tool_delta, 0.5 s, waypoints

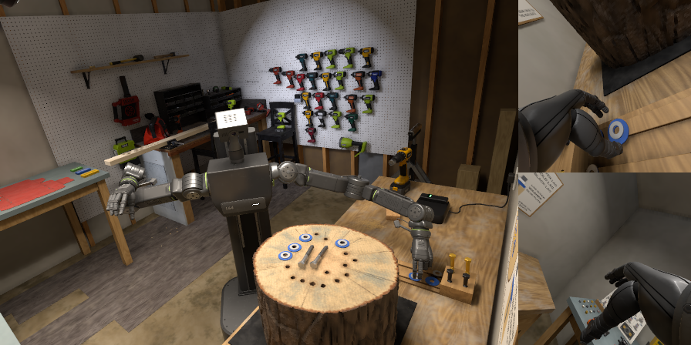R -498 466 896, 5 77 -64, 6 -64 -76, 81, tips 13 -10 103, 18 89 104, 3 90 105, -11 90 102, -24 88 86. L 463 817 899, 0 100 0, 33 0 94, 52, tips 13 -7 105, 20 -72 106, 5 -72 105, -8 -34 55, -18 -33 50. Base. Camera 1566, -5 38 92, 99 12 0

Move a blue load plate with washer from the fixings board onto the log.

R500500500t500500500 L501501526500500500499t500500500i500500500m500500500r500500500l500500500 B500500500
